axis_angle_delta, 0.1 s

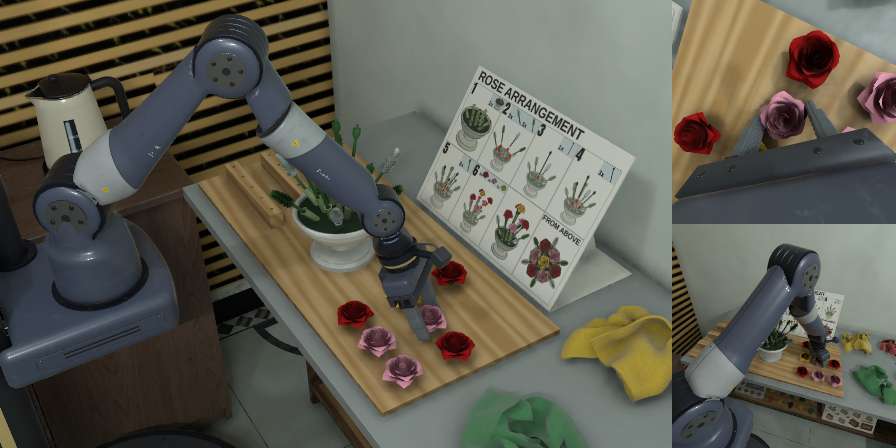R 523 -311 851, 23 -26 -94, -74 -67 1, 61. Base. Camera -77 -1223 1841, 35 73 -58, 88 -47 -6

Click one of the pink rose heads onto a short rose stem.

position: 0.1 0.0 1.4; gripper: 5.1
base: 0.0 0.0 0.0
